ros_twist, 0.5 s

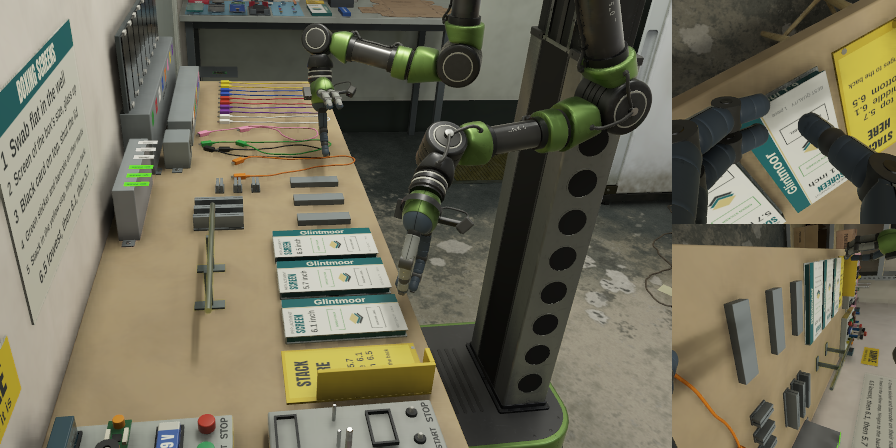R 364 -180 907, -5 89 -45, -3 45 89, 126, tips 0 -82 141, 12 82 142, -12 81 142. L 318 383 862, 21 34 -92, 42 81 40, 19, tips 0 18 146, 12 -18 147, -12 -18 147. Base. Camera 590 1213 1463, -15 -85 -50, -99 15 5

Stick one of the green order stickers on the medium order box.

right_twist: {linear: {x: -0.056, y: 0.150, z: 0.005}, angular: {x: -0.03, y: 0.01, z: -0.59}}
right_gripper: {position: 0.126}
right_thumb: {thumb_x: 0.000, thumb_y: 0.012, thumb_z: 0.008}
right_index: {index_x: 0.000, index_y: -0.009, index_z: 0.007}
right_middle: {middle_x: 0.000, middle_y: -0.011, middle_z: 0.007}
left_twist: {linear: {x: 0.104, y: -0.074, z: 0.037}, angular: {x: -0.55, y: -0.16, z: 0.40}}
left_gripper: {position: 0.010}
left_thumb: {thumb_x: 0.000, thumb_y: -0.008, thumb_z: -0.001}
left_index: {index_x: 0.000, index_y: -0.001, index_z: -0.001}
left_middle: {middle_x: 0.000, middle_y: -0.001, middle_z: -0.001}
cmd_vel: {linear: {x: 0.000, y: 0.000}, angular: {z: 0.000}}
